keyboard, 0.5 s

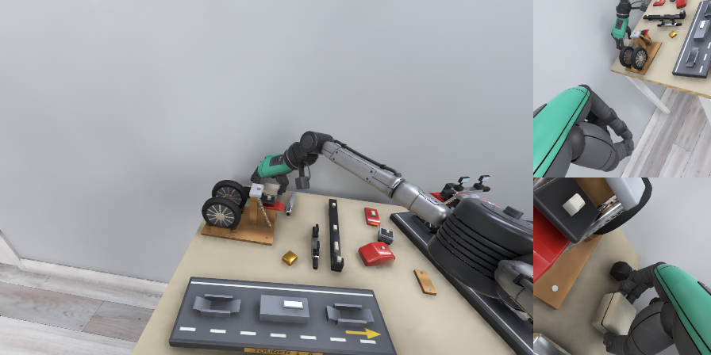R 39 402 561, 7 94 33, -98 0 20, 41, tips 15 18 124, 23 74 125, 6 74 125, -10 40 64, -21 40 57. L -375 132 165, 0 100 -1, -65 0 -76, 0, tips 15 -39 123, 18 -50 125, 6 -44 68, -10 -41 61, -22 -41 55. Base. Camera 425, 4 54 84, 100 -7 0

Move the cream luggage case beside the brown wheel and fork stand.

R> r17 x15 thumb 0 1 0 index 0 -3 0 middle 0 -3 0 ring 0 0 -4 little 0 0 -4
